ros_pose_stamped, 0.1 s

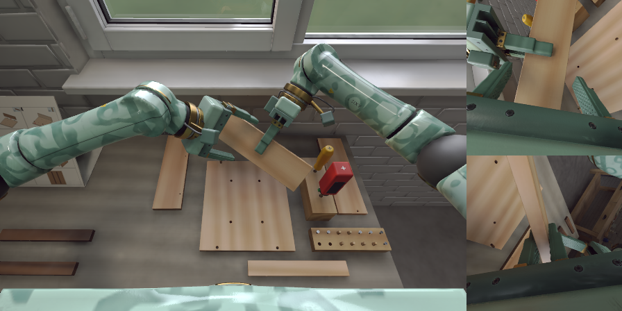R 428 -67 254, -51 53 -68, -68 25 69, 15. L 434 -16 280, 21 -74 -63, -44 51 -74, 94. Base. Head 0 55. Camera 119 0 663, 57 0 -82, 0 -100 0
right_pose: {position: {x: 0.4279, y: -0.0671, z: 0.2542}, orientation: {x: 0.474, y: -0.785, z: -0.389, w: 0.088}}
right_gripper: {position: 0.0147}
left_pose: {position: {x: 0.4339, y: -0.0156, z: 0.2801}, orientation: {x: 0.253, y: -0.868, z: 0.428, w: 0.001}}
left_gripper: {position: 0.0939}
base: {forward: 0.0000, left: 0.0000, turn_left: 0.000}
head: {pan: 0.000, tilt: 0.960}

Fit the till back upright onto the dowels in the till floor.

right_pose: {position: {x: 0.4322, y: -0.0664, z: 0.2480}, orientation: {x: 0.484, y: -0.786, z: -0.376, w: 0.082}}
right_gripper: {position: 0.0002}
left_pose: {position: {x: 0.4365, y: 0.0071, z: 0.2917}, orientation: {x: 0.286, y: -0.870, z: 0.401, w: 0.015}}
base: {forward: 0.0000, left: -0.0001, turn_left: 0.000}
head: {pan: -0.002, tilt: 0.960}
